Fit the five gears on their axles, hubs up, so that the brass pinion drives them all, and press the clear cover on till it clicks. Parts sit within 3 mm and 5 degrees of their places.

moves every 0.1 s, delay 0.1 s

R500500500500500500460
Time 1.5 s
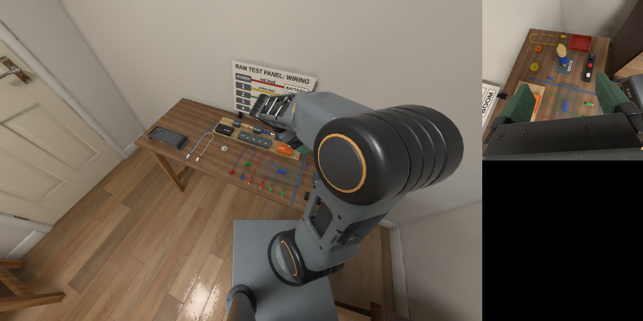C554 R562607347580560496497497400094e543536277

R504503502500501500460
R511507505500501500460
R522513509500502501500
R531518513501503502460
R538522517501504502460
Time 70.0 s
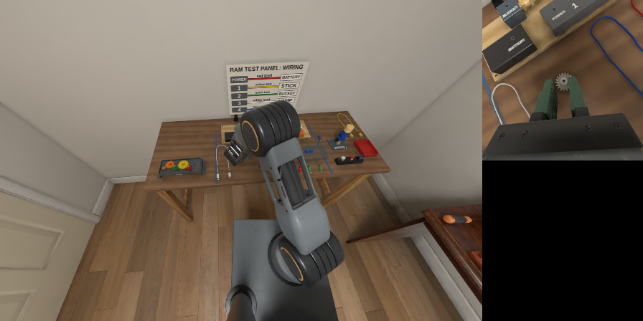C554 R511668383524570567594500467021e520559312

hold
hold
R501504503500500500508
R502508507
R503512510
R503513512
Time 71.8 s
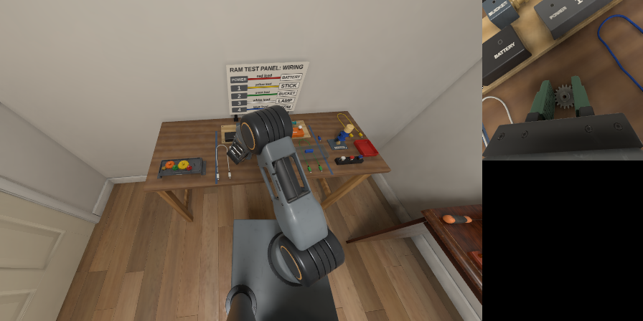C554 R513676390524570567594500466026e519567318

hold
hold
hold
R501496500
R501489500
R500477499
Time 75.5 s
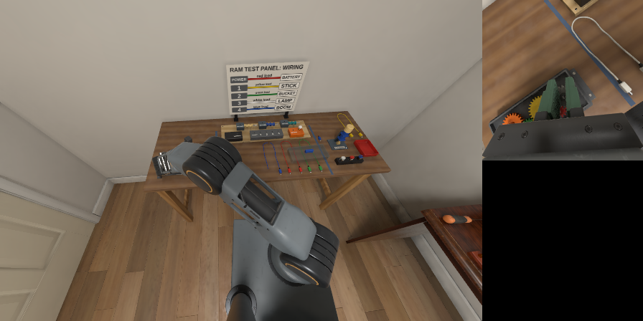C554 R447661365526570567593500464013e491572297

hold
R500500500
hold
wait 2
R501502500
R501503499
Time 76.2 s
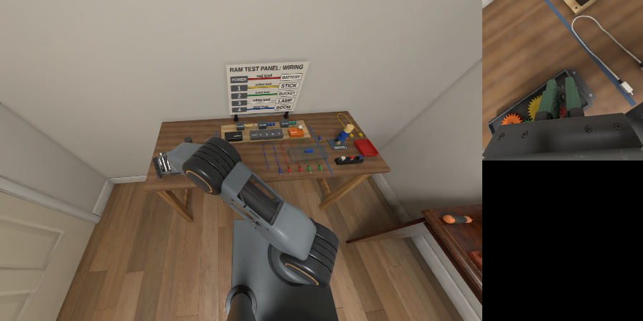C554 R447661365526570567593500464013e490572297

R501503500
R500503500
R500504500
R500505500
R500505500
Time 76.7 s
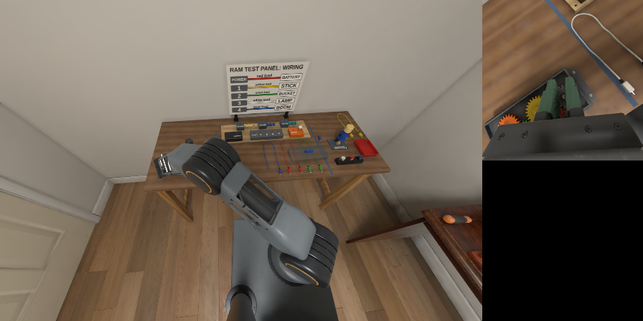C554 R447663365526570567593500464013e490573297

R500506500
R500506500
R500505500
R500505500
R500505500
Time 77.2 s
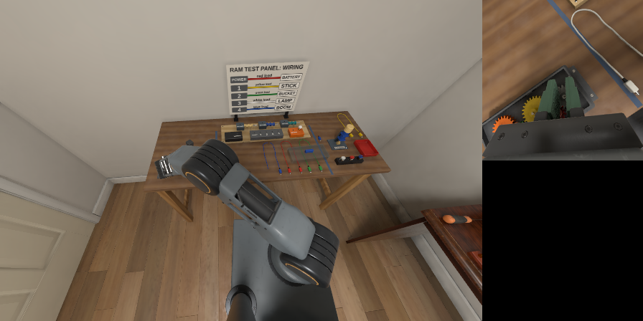C554 R447666365526570567593500464013e489575298

R500505500
R500504500
hold
R500502500
hold
hold
R500500500
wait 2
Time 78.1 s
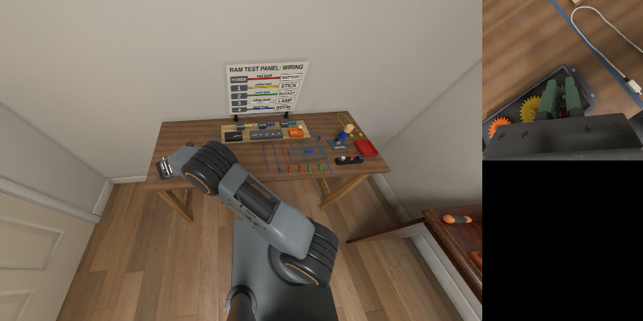C554 R447668364526570567593500464013e488576298

hold
R500500500500500500514
R500500500500500500508
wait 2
R500498500
R500492500
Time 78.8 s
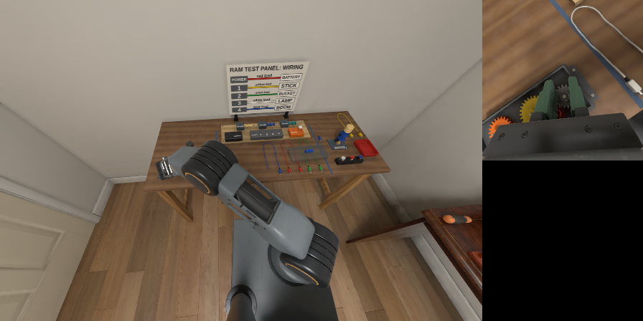C554 R447668364526570567593500464021e489576298

R503483500
R509471500
R518467501499498500500
R527477501495495497500
R534490502492491495500
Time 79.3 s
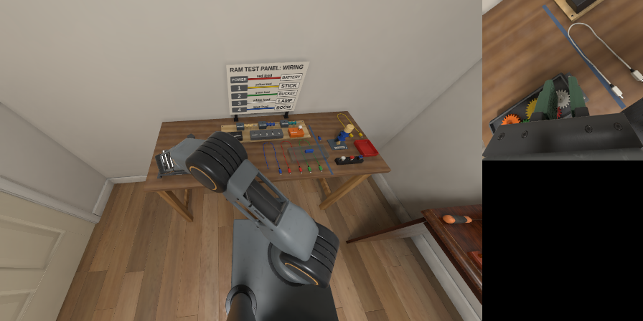C554 R452656365525570566594499466021e493568296

R541498503491489494500
R548500503490489495500
R553501503490490496500
R555501503491490498500
R556501503492491499500
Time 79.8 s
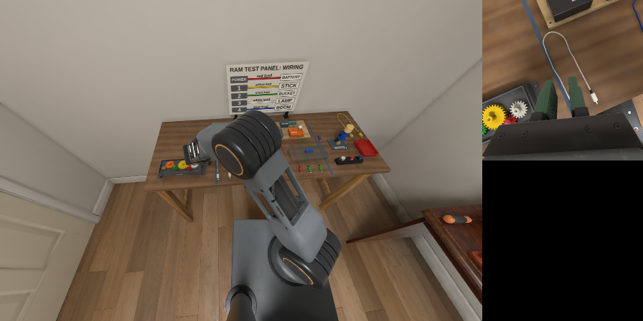C554 R476655366519579558598487485021e508555297

R556501503493492500500
R555501503494493501500
R555500503494494502500
R555500503495495503500
R556500504497496503500
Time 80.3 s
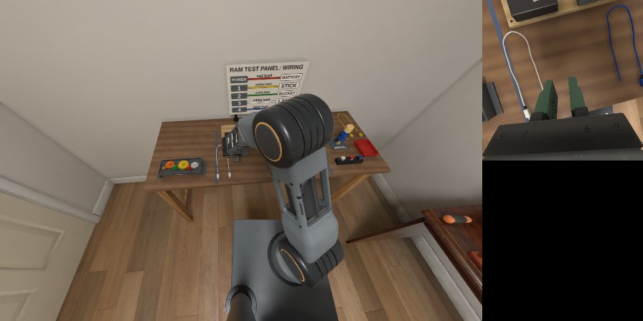C554 R505655368510586550599488501021e525547297

R556500504498497503500
R556500504499497504500
R555500504500497504500
R555500504501498504500
R555500504502499504500
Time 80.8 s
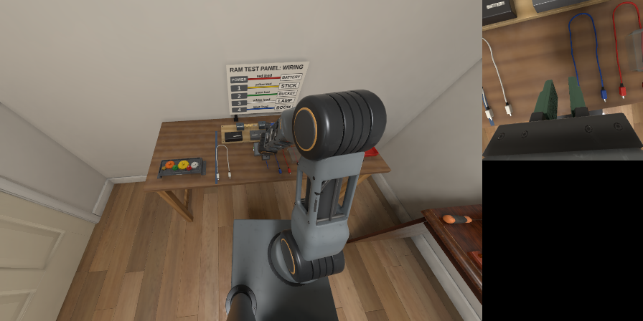C554 R534655370500588548600496507021e540543296

R556499505504499504500
R556499505505498503500
R556499505506498503500
R556498505507498502500
R556498506508498502500
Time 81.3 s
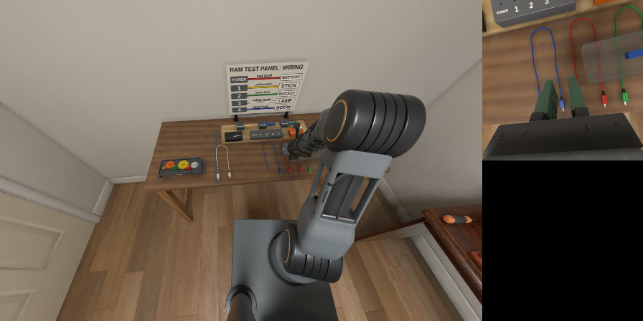C554 R562655373492583555599503510021e554544297

R555498506510497501500
R553499505510497500500
R547500504510496498500
R541503504509497498500
R533509504
